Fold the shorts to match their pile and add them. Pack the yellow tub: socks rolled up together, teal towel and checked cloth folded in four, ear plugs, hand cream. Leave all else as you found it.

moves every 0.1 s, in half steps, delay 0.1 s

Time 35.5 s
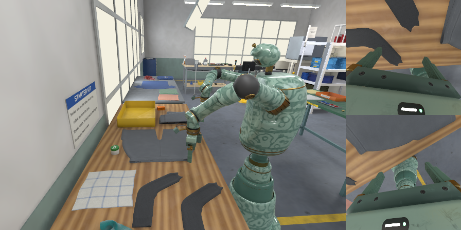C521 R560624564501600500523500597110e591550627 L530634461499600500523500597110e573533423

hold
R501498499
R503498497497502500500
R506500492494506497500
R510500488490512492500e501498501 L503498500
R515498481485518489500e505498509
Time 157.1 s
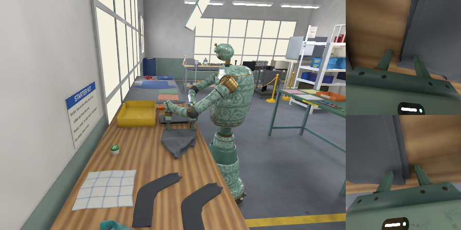C521 R548677626501600492491508599057e555604701 L496676622501600492509492401057e543615573

hold
hold
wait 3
R499504499497500500494 L501506499497500500495
R499504496 L500506497
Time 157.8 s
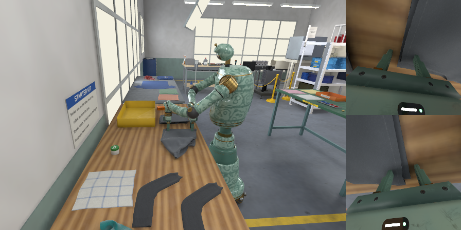C521 R548677626501600492491508599057e555604700 L496676622501600492509492401057e543615573

R500504492494500500495 L500506494497500500493
R499504490 L501506489497500500500
R499504490497500500493 L501504489494500500493
R501504489496500501500 L501504486
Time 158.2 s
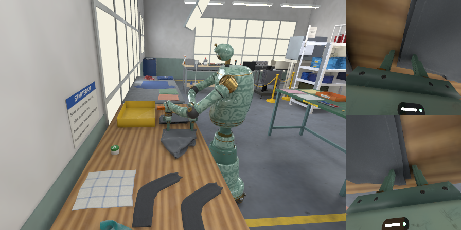C521 R548677626501600491491509599040e555604701 L496676622501600491509491401040e542615573

R501502489494500500493 L502506487497500500494
R501502489 L501506486496500498500
R501502489496500501494 L501506489494500500494
R500502492496500501500 L501506486
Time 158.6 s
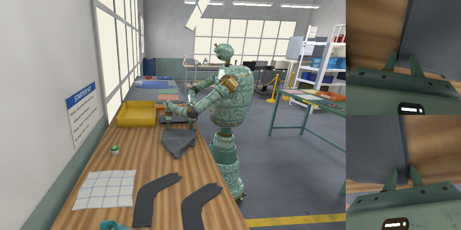C521 R548677624501599489491511599029e555604700 L496676620501599489509489401029e542615572

R500502492496500498493 L502506487497500500494
R500504492 L501506486496500498500
R502502490497500500494 L502504487496500498493
R502504490 L502506487
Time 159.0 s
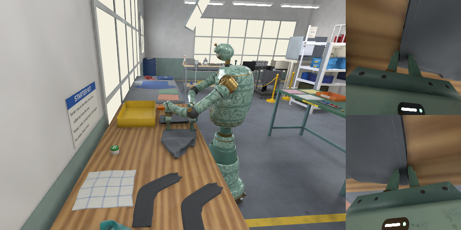C521 R548677622501599487491513599018e555605699 L496676619501599487508487401019e542615572

R500504492497500500493 L501506489497500500493
R500504492497500500500 L501506489496500501500
R500504494497500500495 L501506489496498501494
R502504496497500500500 L500504492496498498500
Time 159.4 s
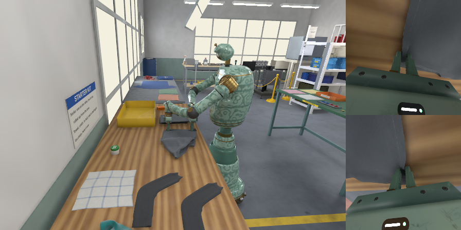C521 R549677620501599485491515598008e556606699 L496676618501599485509485402011e542615571

R500506497497500500500 L500506492496500498494
R501504499 L500506494497500500494
L500504494499500499495
hold
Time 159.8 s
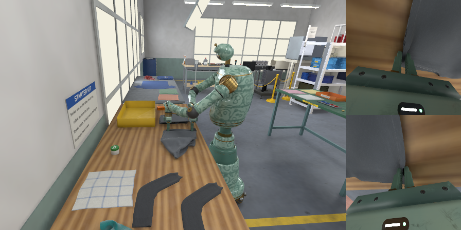C521 R549677620501599483491517598007e556606700 L496676617501599483509483402010e542615572

L500506497
hold
R500506500
hold
hold
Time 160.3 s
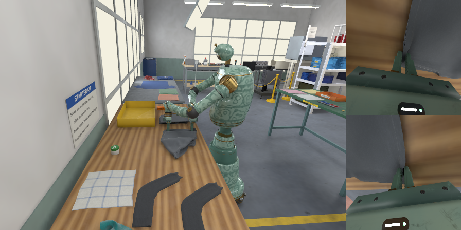C521 R549677620501599483491517598007e556606700 L496676617502598483509483402010e542615572

R500504500
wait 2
R501494499 L500496497
R501484499 L500486494
R501478499 L500478494
R501476499 L502474496
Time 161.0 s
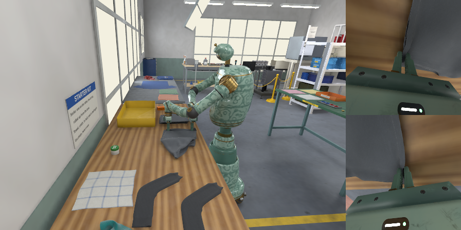C521 R549675620501599483491517598006e556605700 L496675617502599483509483402010e542615571

R502474496 L502474496499500501500
R503472494 L500474494
R500472494 L500472494
R502472493 L502472493
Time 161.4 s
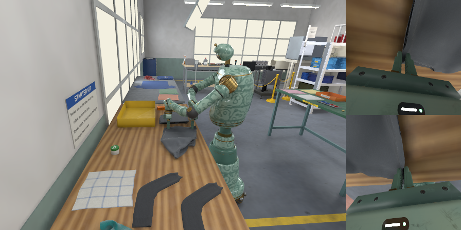C521 R549670619501599483491517598006e554602700 L496669616501598483509483402010e541614569

R502470493 L502470493
R502470493 L502470493
R502472490 L502472490
R502472490 L503472489
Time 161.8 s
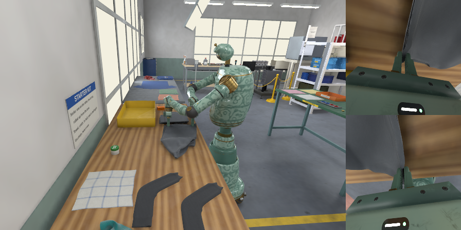C521 R549663618501599483491517598006e552599699 L496663614501598483509483402010e540612566

R502472490 L503472489
R503474489 L501474489
R503476489 L501476489
R502476490 L503478489
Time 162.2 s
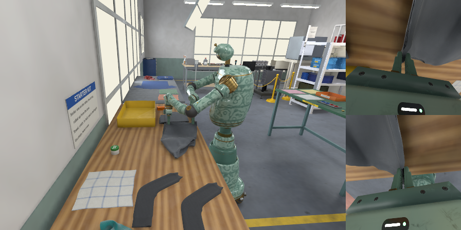C521 R549657615501599483491517598006e550595697 L497657612501598483509483402010e538610563

R502478490 L503478489
R503480489 L502480490
R502486493 L502488493
hold
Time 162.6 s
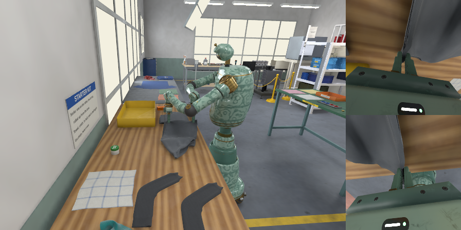C521 R549653613501599483491517598006e548592695 L497652610501599483509483402010e537607560

hold
hold
hold
L500498500
R503500500
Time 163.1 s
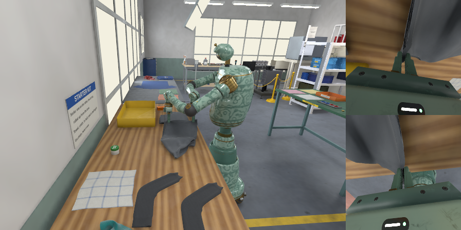C521 R549652613501599483491517598006e548591694 L497652609501598483509483402010e537607559

hold
hold
hold
R502482496503494500500 L501482489503496500500
R502464493507490502500 L501466475508490500500
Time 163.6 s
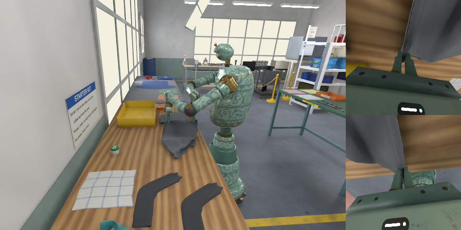C521 R549652613501599483491517598006e548592694 L497651609501599483509483402010e537607559

R501456489510488502500 L500458467510488502500e501484456
R501458489510488502500 L500458467510488502500e500484459
R499456493510488502500 L500456470510488502500e500480459
R497454497510488502500 L501456472510488499500
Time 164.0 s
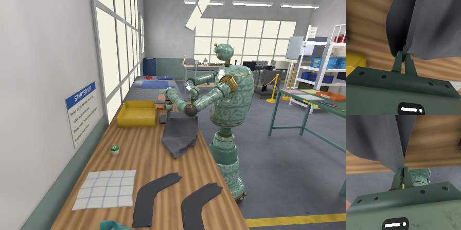C521 R549643611501600490482510598006e545584689 L497642602501600490518490402010e537603551

R497454497510488502500 L503456470511488501500
R497454497513488502500 L503454470510486502500
R496452498513486502500 L503452470510486502500
R496452501513486502500 L503452473513486502500
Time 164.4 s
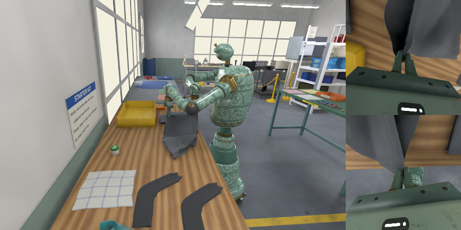C521 R548633610500600498473501596006e544574684 L497633596499600498527498404010e537598541

R494452503511484503500e499462482 L501452475513484502500
R493452501513482505500 L501452475511480503500
R491452505512480508500 L502454476511478506500
R490452509512476508500 L504454478511478506500
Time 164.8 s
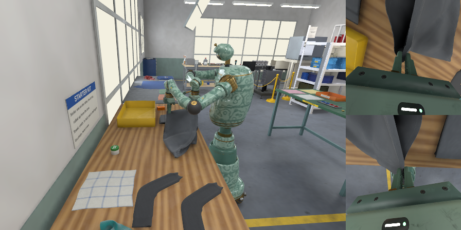C521 R546622610496600507461492592006e543564679 L497622590496600507540508409010e539592532

R487454512512476508500 L505454479511478506500
R485456513512478508500 L505454482510478508500e516484470
R485458516510478508500 L506458483510478508500e515486472
R484458518510478508500 L506460483511478506500e515484472
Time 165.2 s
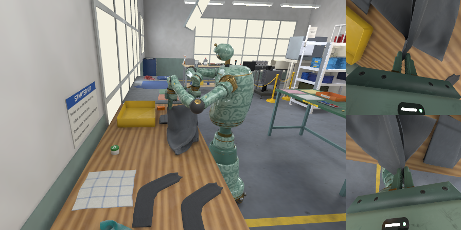C521 R543613613489598514446482582006e544555677 L498612586488598514554518418009e543588525

R482460519510480508500 L508460485511478506500e517484474
R482464519511482506500 L508464485508480506500
R482466519510482508500 L508466488508482506500
R484466520510480508500 L508466490508482506500
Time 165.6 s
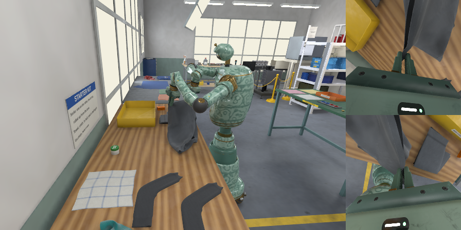C521 R539604617481596519435474571007e545549679 L500604582481596519565527429009e546584519

R484468520510482508500e501482513 L508468490508482506500
R484470520508484506500e499490511 L509472492507484505500
R491482514506490503500e500494508 L506482495506490503500
Re501494501 L501492499
